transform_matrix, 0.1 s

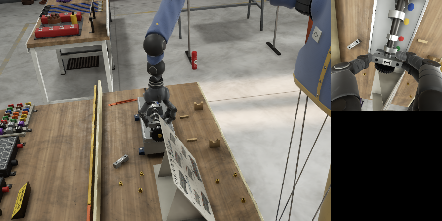R 725 -275 181, 4 0 -100, -99 -14 -4, 64, tips 0 -47 177, 15 31 170, -15 48 172. Base. Camera 873 1090 1081, -12 -84 -52, -98 17 -5
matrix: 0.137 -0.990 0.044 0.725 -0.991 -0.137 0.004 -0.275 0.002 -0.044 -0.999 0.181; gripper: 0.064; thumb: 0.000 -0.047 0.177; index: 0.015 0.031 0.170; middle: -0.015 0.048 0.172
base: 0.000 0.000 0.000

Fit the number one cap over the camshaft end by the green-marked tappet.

matrix: 0.137 -0.990 0.044 0.725 -0.991 -0.137 0.004 -0.275 0.002 -0.044 -0.999 0.176; gripper: 0.049; thumb: 0.000 -0.033 0.174; middle: -0.015 0.029 0.169
